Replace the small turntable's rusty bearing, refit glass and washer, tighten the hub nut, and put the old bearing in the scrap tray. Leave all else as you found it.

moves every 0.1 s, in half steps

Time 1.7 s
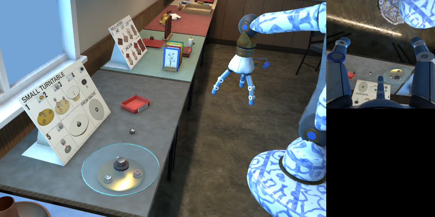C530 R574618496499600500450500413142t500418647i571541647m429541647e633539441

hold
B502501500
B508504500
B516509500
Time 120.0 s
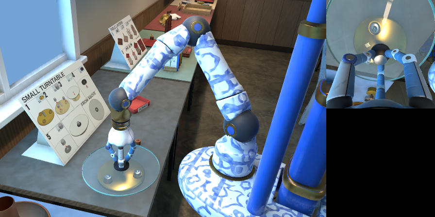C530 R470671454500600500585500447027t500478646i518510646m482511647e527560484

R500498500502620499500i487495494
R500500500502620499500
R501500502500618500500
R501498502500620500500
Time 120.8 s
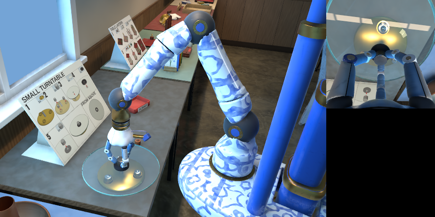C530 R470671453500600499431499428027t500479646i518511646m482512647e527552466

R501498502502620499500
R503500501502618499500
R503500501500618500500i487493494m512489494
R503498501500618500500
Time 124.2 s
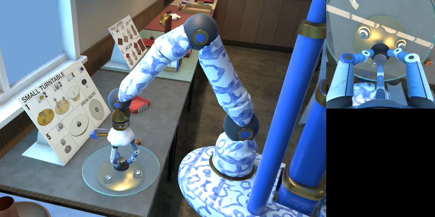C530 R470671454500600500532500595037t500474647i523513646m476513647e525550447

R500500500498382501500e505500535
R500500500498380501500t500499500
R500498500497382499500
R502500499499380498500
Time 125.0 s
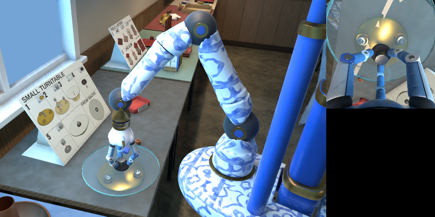C530 R470671454500600500403500524038t500473647i523513647m476513647e527551459

R500500500500382500500
R500500500500382500500
R500500500500380500500
R500500500499380498500
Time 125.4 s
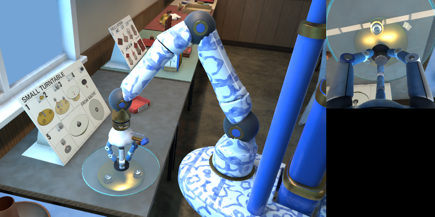C530 R470672454500600500428500431038t500473647i523513647m476513647e527552465

R500500500499382498500
R500500500498382501500e501514544
R500498500498382501500
R500500500500382500500
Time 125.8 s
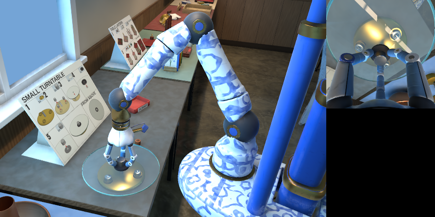C530 R470671454500600500508500400038t500473647i523513647m476513647e527555474

R500500500500382500500
R500500500498380501500
R501500502498380501500
R500500500500380500500
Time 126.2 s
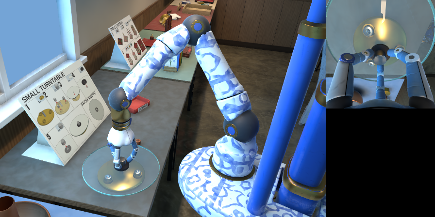C530 R470672454500600500582500443038t500473647i523513647m476513647e527559483

R499500498501390502500
R500500500500430500500
R501500502500476500500
hold
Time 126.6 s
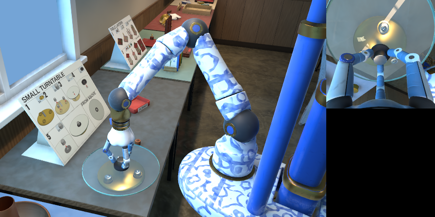C530 R470672454500600500600500493038t500473647i523513647m476513647e527563488

hold
Rt500504500i498499500m503498500
R500500500500502500500t500506500i496498500m505497500
Rt500506500i496498500m505497500
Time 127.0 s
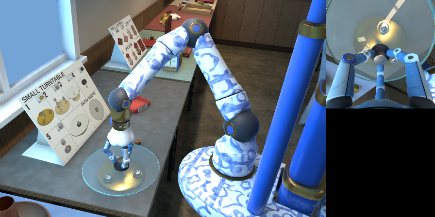C530 R470672454500600500600500492031t500477647i521512647m479511647e527563488

Ri496498500m506497500
Rt500500499i496498500m501500499
R500500500500508500500i496498500
R500500500500546500500t500506498i495498498m507496497
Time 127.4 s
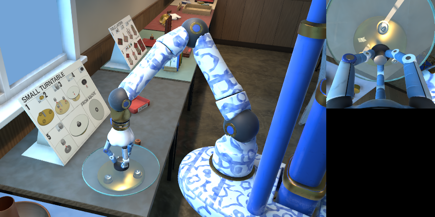C530 R470672454500600500599500485029t500476647i519510647m480512647e527562487

R500500500500588500500t500513495i489494494m515491493
R502500499500608500500t500515495i485492492m518488491
R502498499500610500500t500516494i483491491m519486490
R500498500500610500500t500517493i481491490m520485489
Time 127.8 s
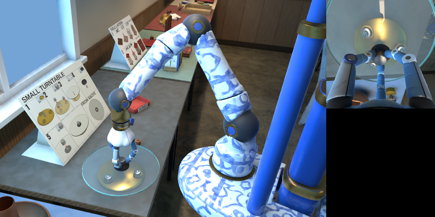C530 R470672454500600500560500420026t500479647i518509646m482512647e527558480

R500498500500612500500t500518492i480491489m521485488
R500498500500612500500t500517492
R500498500500610500500m521484487
R500498500499610498500e500490472
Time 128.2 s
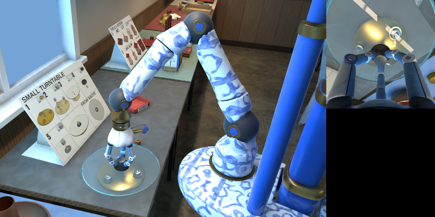C530 R470672454499600500481500402025t500479647i518509646m482512647e527554471

R500498500499612498500
R500498500502612499500
R500498500502610499500
R500498500500610500500
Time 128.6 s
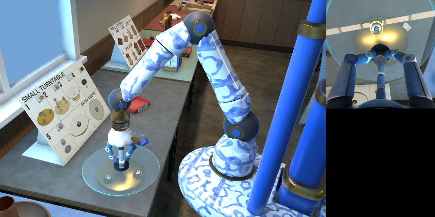C530 R470672453500600500415500447025t500479647i518509646m482512647e526552464

R501498502500612500500
R501498502502610499500i479491488m520483487
R501498502502612499500
R501498502500610500500
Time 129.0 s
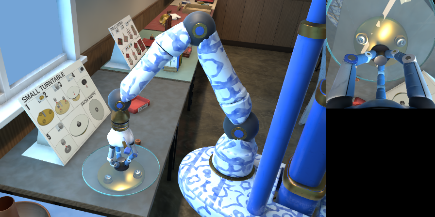C530 R469672453500600500404500527025t500479647i518510646m482512647e526551458

R501496502500612500500
R501496502502610499500
R503498501502612499500
R503498501500610500500i479492489m519483488
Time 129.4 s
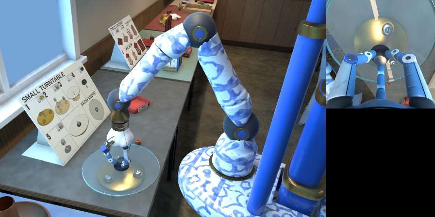C530 R469672453500600500455500589025t500479647i518510646m482511647e525551452

R503496501500610500500
R503496501502610499500e501498483
R503496501502608499500
R503496501500582500500
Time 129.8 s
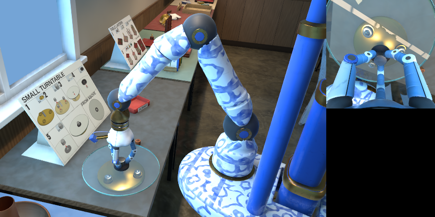C530 R469672454500600500531500595025t500479647i517510646m481511647e525551448

R503496501500552500500
R504496500502538499500
R504496500502536499500
R503496498500536500500i480492489m520483487
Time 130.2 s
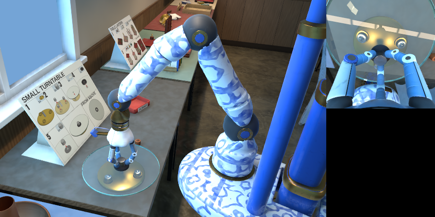C530 R469672454500600500558500581025t500479647i517510646m482511647e525551446

R502496499500536500500
R502496499500536500500
R502496499500538500500
R503496501500538500500i478494489m519481487
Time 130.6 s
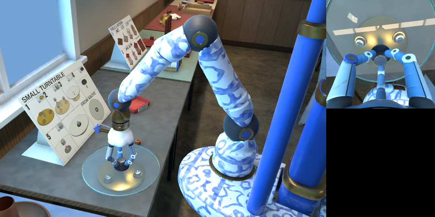C530 R469672454499600500578501563025t500479647i518509646m483512647e525551444

R502496499502538499500
R502496499502538499500
R502496499500538500500i477495488m517479487
R503496501500538500500
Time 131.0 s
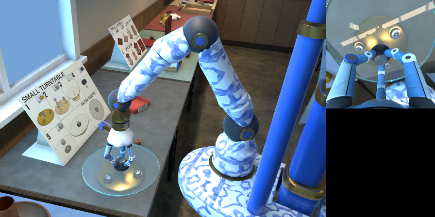C530 R469672453499600500592501539025t500479647i519508646m484513647e525551442

R501498502500538500500i476497488
R502498499500538500500m515477487
R502496499500538500500i476500489m515476487
R502496499500538500500i476502490m514474487
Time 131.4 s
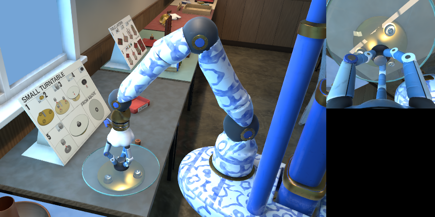C530 R469672454499600500599501517025t500479647i519505645m485515647e525551440

R502496499500538500500i476503490m513473487
R502496499500524500500
R499496498502510499500i476504490m511472487
hold
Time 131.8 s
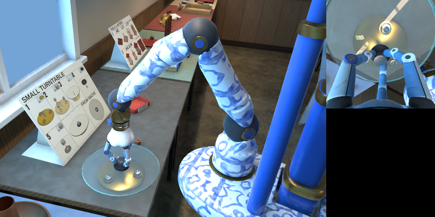C530 R469672454500600500600500501025t500479647i519506645m487516646e525551439

hold
Rt501513494i481500492m511479490
Rt500505498i494500498m504494498
Rt500499500i500501500m499500500
Rt500499500i501501500m498500500
Rt500498500i501502500m497499500
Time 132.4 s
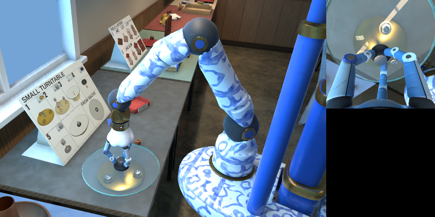C530 R469672453500600500600500500029t500477647i521506646m486519647e525551439

Rt500498500i501502500m497500500
Rt500495500i503504500m493501500
Rt500495500i505507500m491500500
Ri503506500m492498500
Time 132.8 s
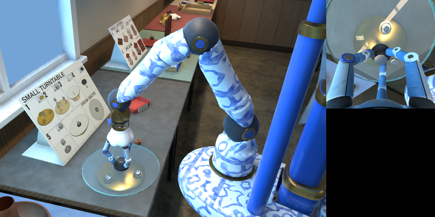C530 R469672453500600500600500499038t500472647i524510646m480518647e525551439

Rm495497500
Ri500502501
Rm499498500
hold
Ri499500500
hold
R501496502t500503500i497499500m502499500
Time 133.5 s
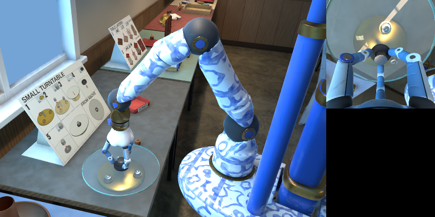C530 R469672453500600500600500499042t500471647i525514647m475515647e525551439

R501474502t500506498i494497498m505497498
R502454503500496500500t500502500i498499500m502499500
R506456517499478498500
R508468537499458498500
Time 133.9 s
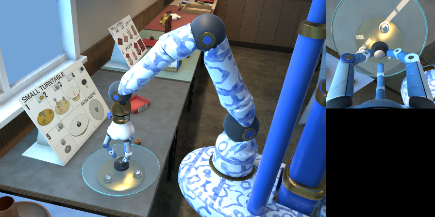C530 R470664455500600500600500506036t500474647i522513646m477513646e529548440

R511484557498438501500
R516494570498422501500
R518498573500416500500
R518500573500416500500
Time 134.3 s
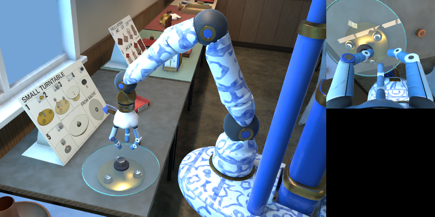C530 R473662469500600499583501556037t500474647i523513647m477513647e532547448

R518500573500416500500
R518500576500416500500
R517500574500416500500
R517500574500414500500
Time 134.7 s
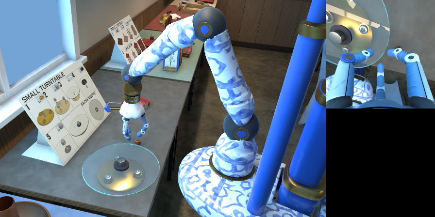C530 R477662485500600499534501594037t500474647i523513647m477513647e532547456

R517504571500414500500
R517510567500418500500
R514524554500434500500
R510538543500452500500
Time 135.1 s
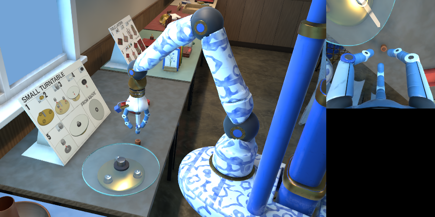C530 R481665499500600499477501597037t500474647i523513647m477513647e532549465

R506546525501474502500
R502544511
R501526502
hold
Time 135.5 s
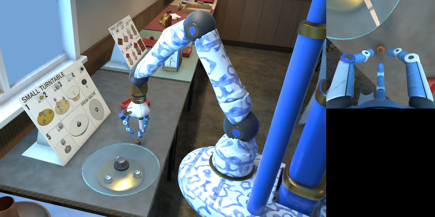C530 R482673502500600500466500594037t500474647i523513647m477513647e528553469

hold
hold
hold
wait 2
R500520500
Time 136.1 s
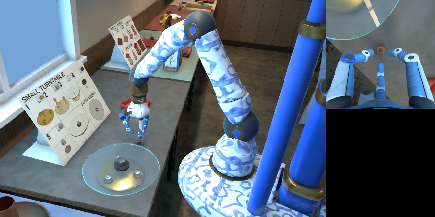C530 R482674502499600500466500594037t500474647i523513647m477513647e528553469

R500540500
R500544500
R500534500
R500524500500500500500
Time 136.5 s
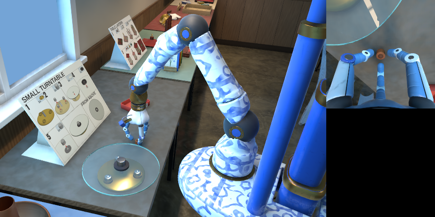C530 R482682502500600500466500594037t500474647i523513647m477513647e524556472

R500516500
R500508500
hold
hold
Rt500504500i497499500m502498500
